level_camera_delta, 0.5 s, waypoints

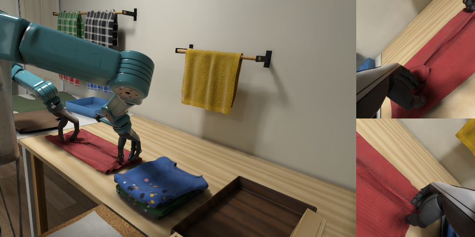R -163 433 865, -11 98 -14, 62 18 77, 29, tips 15 25 124, 21 69 126, 4 69 125. L -454 429 1013, -11 99 -13, -62 -17 -77, 30, tips 15 -24 124, 21 -69 126, 4 -69 125. Base. Camera 462, 2 28 96, 100 -8 0

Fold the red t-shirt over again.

R499495500501500500504t500498500i500502500m500502500 L488502486500500500501t500500500i500501500m500500500 B500500500
